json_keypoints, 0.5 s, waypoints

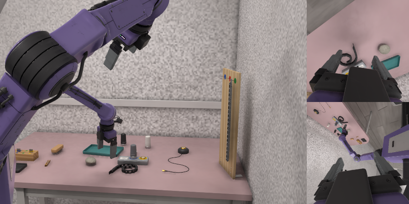R 439 -42 627, -15 73 -67, -77 -51 -38, 94. L 509 535 126, 0 21 -98, -38 90 19, 94. Base. Camera 200 -950 698, 34 92 -22, 94 -35 0
{"right": {"points": [457.1, -129.8, 707.3, 483.2, -13.2, 649.1, 395.2, -71.0, 605.5]}, "left": {"points": [508.7, 509.7, 243.5, 487.4, 586.3, 137.0, 531.2, 483.4, 115.2]}, "base": [0.0, 0.0, 0.000]}

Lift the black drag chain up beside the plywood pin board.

{"right": {"points": [456.9, -130.0, 707.3, 483.0, -13.4, 649.1, 394.9, -71.2, 605.5]}, "left": {"points": [513.2, 541.1, 231.5, 530.8, 618.8, 125.2, 583.6, 517.9, 121.3]}}
